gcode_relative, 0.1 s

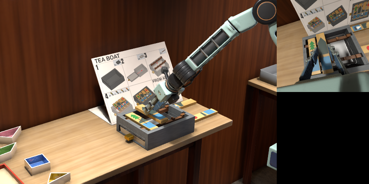R 604 239 117, 63 -4 -78, -6 -100 0, 39. Base. Camera -618 1421 943, 68 -61 -40, -67 -75 1

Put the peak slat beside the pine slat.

G91 G1 X0.0 Y0.0 Z-2.1 A0.0 B0.0 C0.0 S29.6
